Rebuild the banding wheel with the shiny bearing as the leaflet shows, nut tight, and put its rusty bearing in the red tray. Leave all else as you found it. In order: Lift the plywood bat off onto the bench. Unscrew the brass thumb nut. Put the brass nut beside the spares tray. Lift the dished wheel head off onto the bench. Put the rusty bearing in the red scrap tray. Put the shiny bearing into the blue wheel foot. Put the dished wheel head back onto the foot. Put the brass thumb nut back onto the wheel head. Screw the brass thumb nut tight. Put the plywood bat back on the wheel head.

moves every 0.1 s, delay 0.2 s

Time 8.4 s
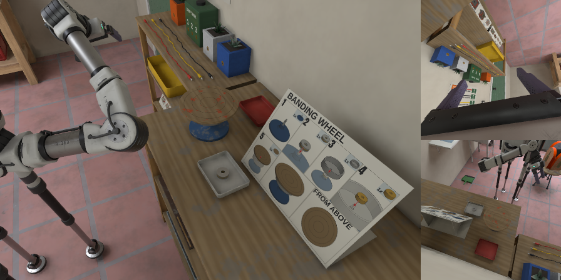C545 R410609479512568572403525492110e449616374

hold
B505503500
B516509500
B528516500
B535519500
B532517500
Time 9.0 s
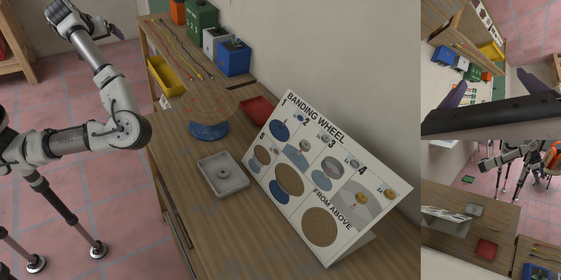C545 R413608481512568572404525492110e452615376

B519511500
hold
hold
hold
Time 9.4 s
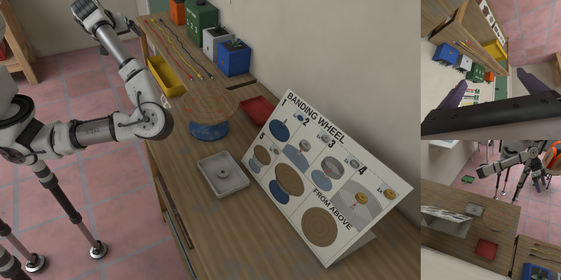C545 R425609490511568572403525492110e463616384

hold
hold
hold
hold
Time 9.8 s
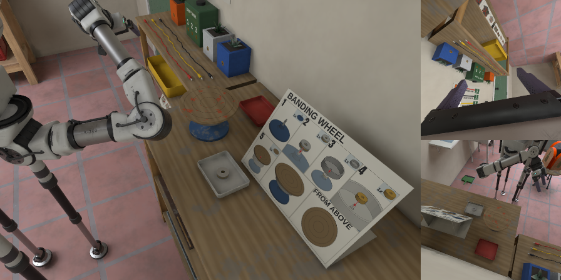C545 R424609489512568572403525492110e463616384

hold
R508505491503504504500
R517510480507509509492
R525514470510513513500
R530517464511514516500
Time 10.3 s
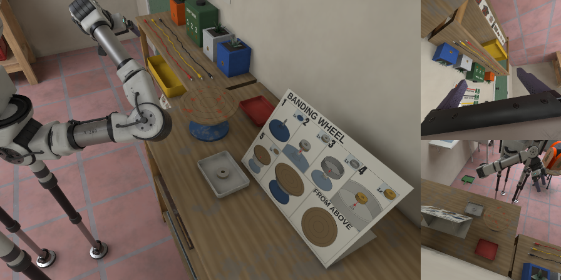C545 R425610488512567573403523495110e463617382

R532518462512514517500e490562451
R532519462512514518489
R532519463512514519500
R532518463513513519500
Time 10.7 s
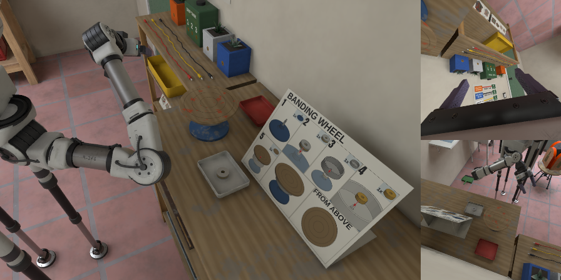C545 R437617473513557581401500516102e462639362

R532518462513512519500
R532518462512512519489
R532518462512511520500
R532518462513510520500
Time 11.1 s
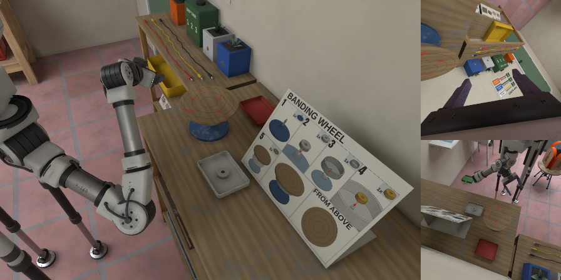C545 R451625456515545588411467532091e449667346

R532518462513509521500e458547500
R532518462513508521491e461539504
R532519462512507519500e466531504
R532520463511506518500
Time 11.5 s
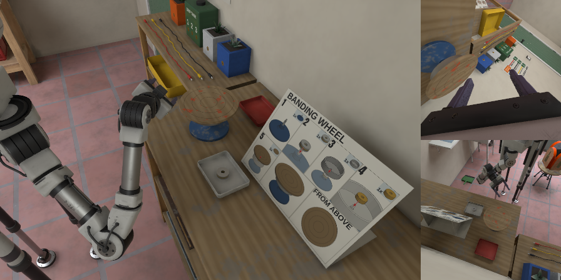C545 R465633440517532593431436534080e430689341

R532522464512505519500
R532525466513504521486
R530529472515504524500
R526531480516504527493
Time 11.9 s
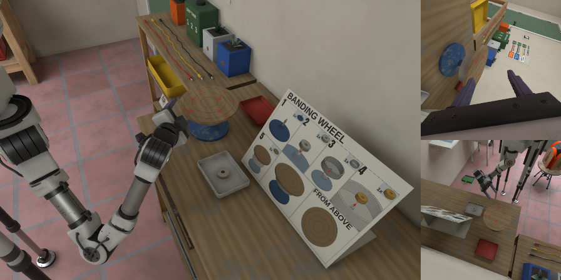C545 R479641423518519596456414525071e417701344

R518528491514503524500
R509522500511502518500
R503512503506501509500
hold
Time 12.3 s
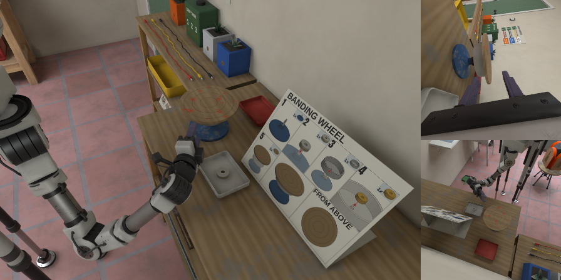C545 R490654414519504598492400505050e409709350

hold
R502501510
R504502521500500500486
R506502530
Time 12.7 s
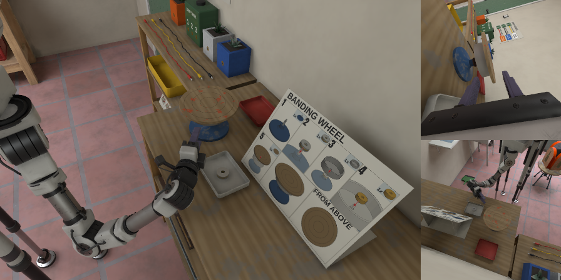C545 R491657415520500598500400500050e406711353

R506502533500500500478
R506501532
R506501529500500500478
R505500525
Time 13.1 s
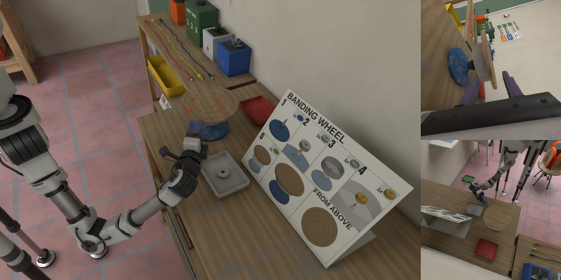C545 R493658427520500598500400500044e409710356

R504500520
R502500511
R501500504
hold
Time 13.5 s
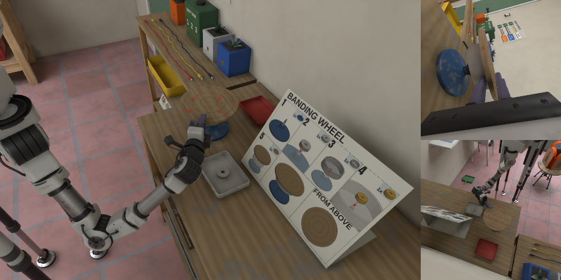C545 R495658438519500598500400500022e413709358

R500500500500500500478
hold
hold
hold
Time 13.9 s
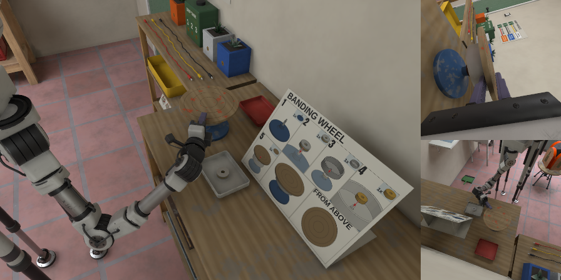C545 R496658439519500598500400500022e413709358

hold
hold
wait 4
R500499499
hold
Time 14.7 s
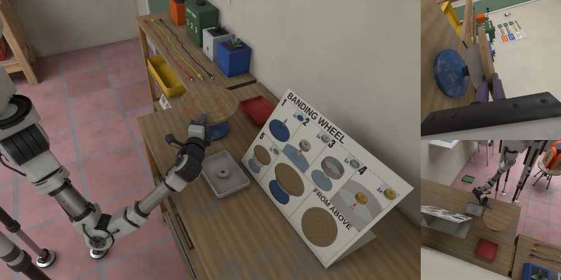C545 R496658439519500598500400500010e413709358

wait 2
R499490500
R500481497500501500500
R502481483501502500500
R504487466502503500500
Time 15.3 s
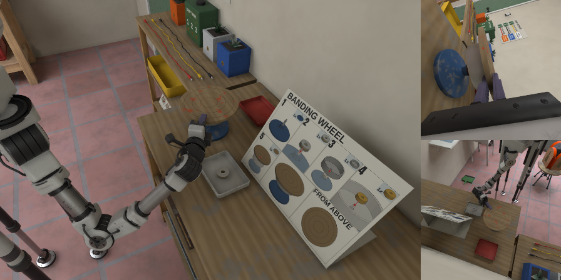C545 R496657438519501598500400501010e414709357

R505495453502504500500
R506501448501504499500
R506504446501503499500
R506505446501504500500
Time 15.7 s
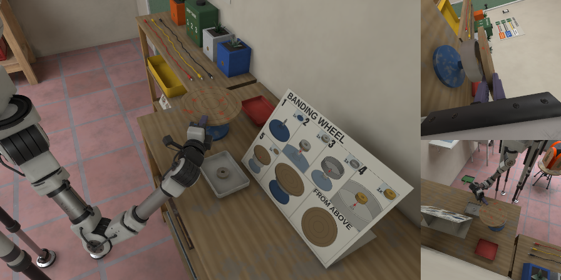C545 R497652426523501597500400501010e414707352

R505506445501504500500
R503506445501504500500
R501507445502504500500
R499508446502504499500
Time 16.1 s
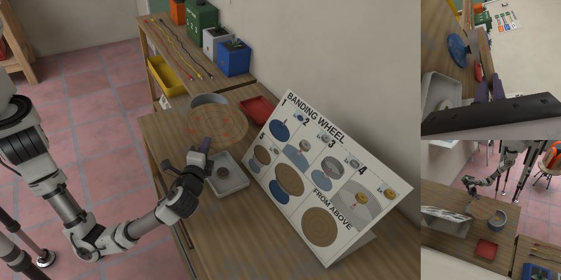C545 R499654402529501596500400501010e409707347

R497509446501504499500
R496509446501504500500
R494509446501504500500
R493510447501504500500
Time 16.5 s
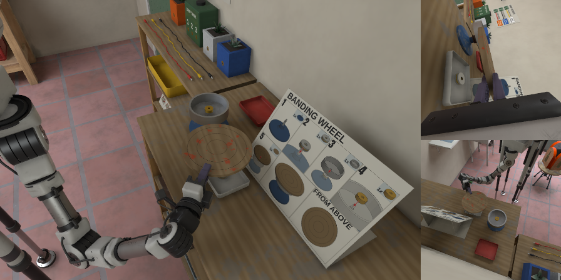C545 R499658378534501594500400501010e405706342

R492510447501504499500
R491511448501504499500
R490511448501504500500
R490513448501503500500
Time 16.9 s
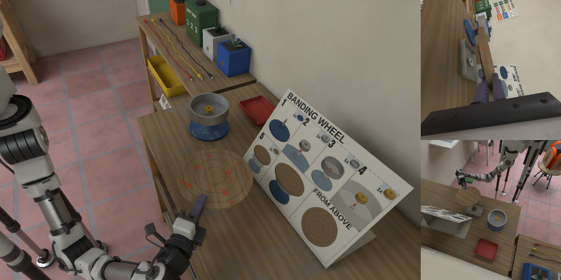C545 R496663355539501592500400500010e401704337

R491518450501504499500
R492525456501504499500
R495532471501504500500
R497534485501503500500
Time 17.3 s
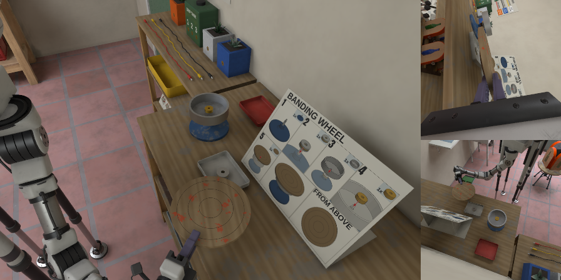C545 R491669332544500590500400500010e399701331

R499527496
R500516499500501499516
R500507500
R500502500501500500500
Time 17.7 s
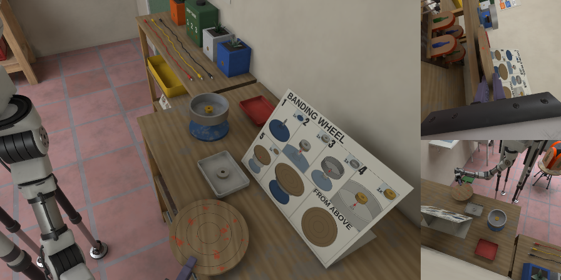C545 R490683324547500588500400500010e396702331

hold
hold
hold
hold
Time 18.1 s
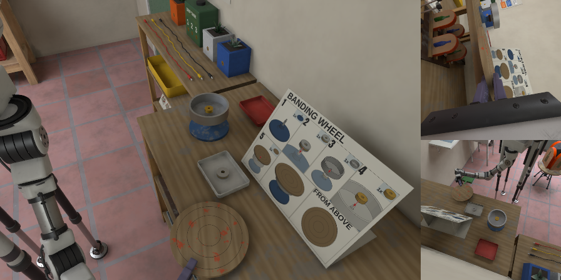C545 R490685324548500588500400500019e396703332

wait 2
R493500488
R487498476499500499505
R485486472494500496500
R487474478487499493500
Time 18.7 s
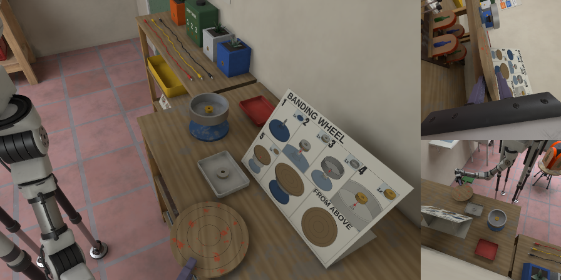C545 R489685322548500588500400500026e396702331

R493469496479498489500e495484481
R499471516475497486500e492489486
R503478535476496487497
R505484547478495488500
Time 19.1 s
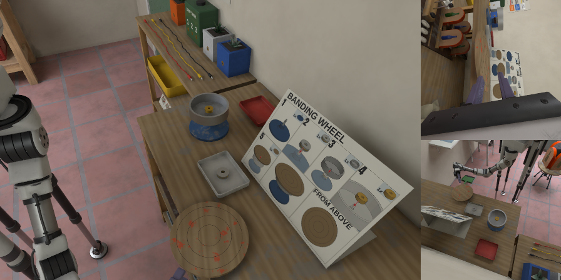C545 R484675314547511587490402518031e395696323

R507489552478493488500
R507492553478492488500
R506493553478491489500
R506493552478490489508
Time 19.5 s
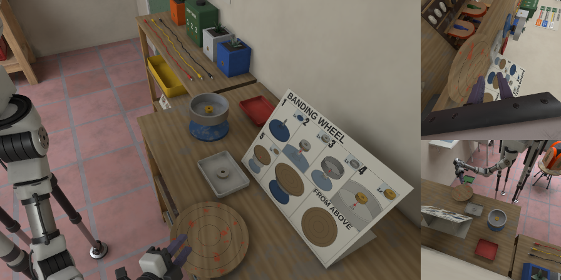C545 R486668332545533583470418549028e394696324

R506492552478489490500
R506492552479488490500
R505492552479487491500
R505492551479486491500
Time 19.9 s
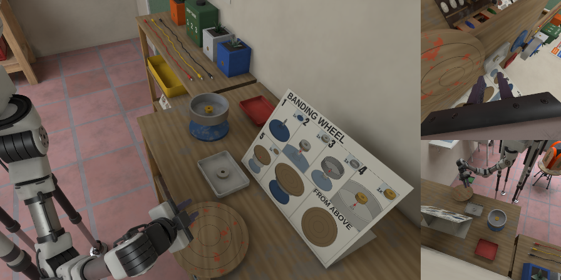C545 R489664355540553574450445567028e400695324

R506492551480485492500
R506492551480484493500e536464491
R505492551480483494500e538455490
R505492551481482494506e542453499
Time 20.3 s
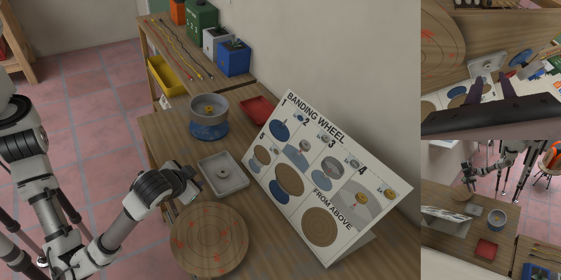C545 R491661378534570563430474567036e412686322

R506491551482481495500e545453509
R506491551482481496510e545445513
R505491550482481497500e545444522
R505491550483480498500e542443529
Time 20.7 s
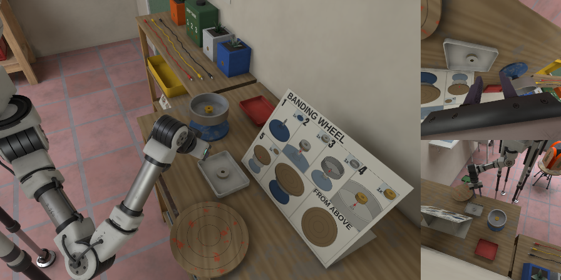C545 R493657400526584548413499549042e431666322

R506492550484479499500e539443537
R506493550484478500500e535450545
R505496551485478501500
R505499551485478502500
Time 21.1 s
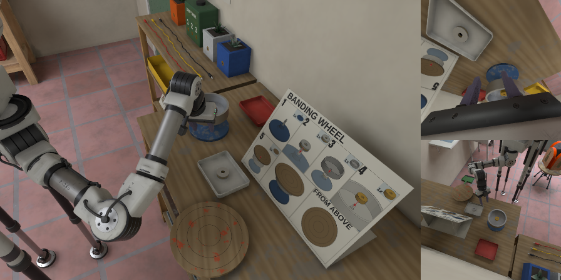C545 R496654422516594530402511519046e449641334

R505503551485478503500e518452559
R506504549487479504500e512455560
R505503539490482504500e508475555
R503504530493487503500e503482542
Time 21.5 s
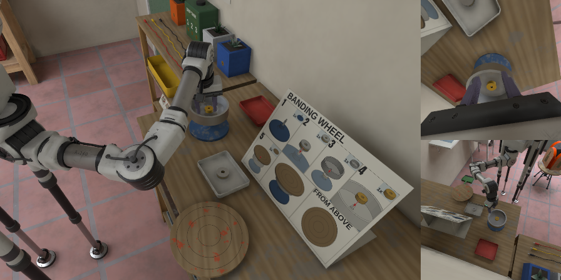C545 R498654445506599511402507483046e461623359

R502503515496493501500e500488522
Re500496507
hold
R500501500
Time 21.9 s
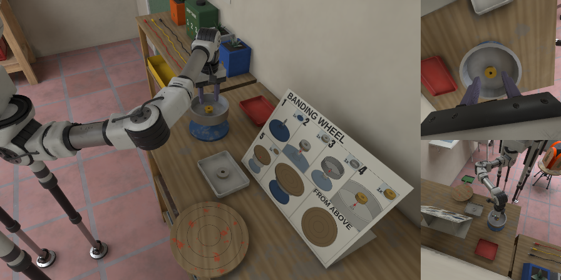C545 R499655458500600500407500463046e462613377

hold
R500500500
R500501501500502500500
R500505502500506500500
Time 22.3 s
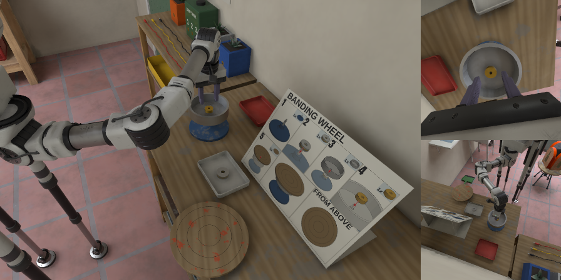C545 R499655458500600500407500463046e462614377

R500510503500511500495
R500515503500514500500
R500518503500516500500
R500519501500516500505
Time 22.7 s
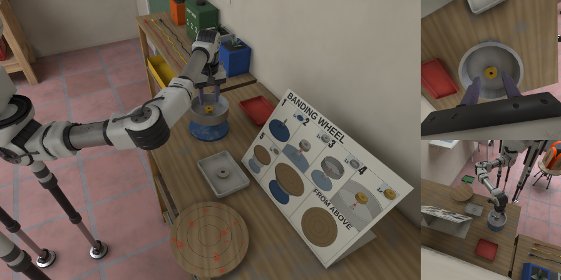C545 R499657459500600500404500471046e463614378

R500516500500514500500
R500512500500512500500
R500508500500508500500
hold
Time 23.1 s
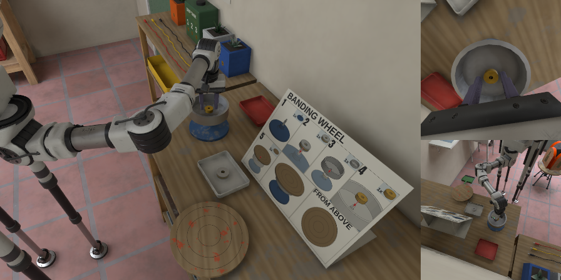C545 R499665459500600500400500494041e463617378

hold
R500500500500499500460
hold
hold
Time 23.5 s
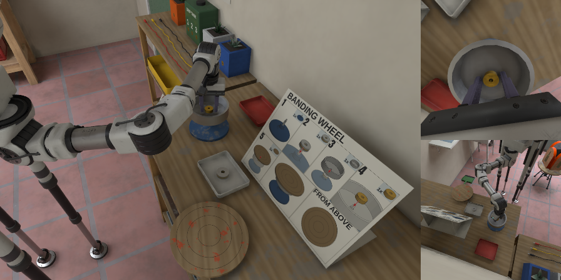C545 R499667459500600500400500501041e463618377

hold
hold
hold
hold
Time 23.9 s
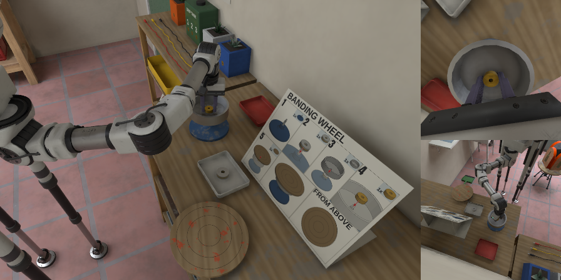C545 R499667459500600500400500500031e463618377

hold
R501499500500480500500
R501499500501459500500
R501499500501450500500
R501500500500449500500
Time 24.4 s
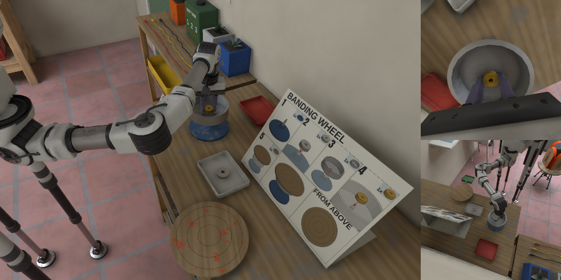C545 R499667459500600500402500480031e463618377

R501500500500448500500
R501500500500449500500
R502500500500449500500
R502500500500449501500
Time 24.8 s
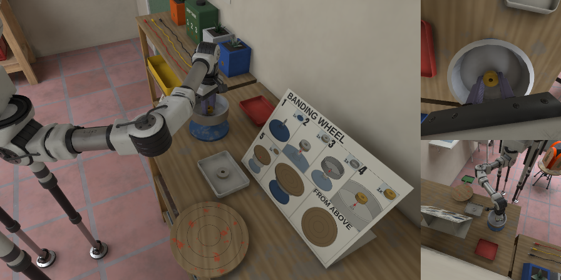C545 R499667459500600500442500419030e463620377

R502500500500449501500
R502500501500449500500
R502500501500450500500
R502500501500450500500
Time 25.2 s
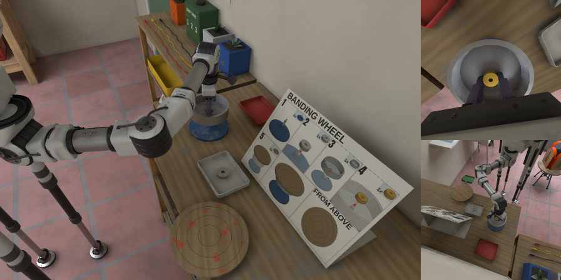C545 R499667459500600500513500401030e464621377

R502500501501449500500
R502500502501452500514
R502500502500470500509
R501500502501489500500
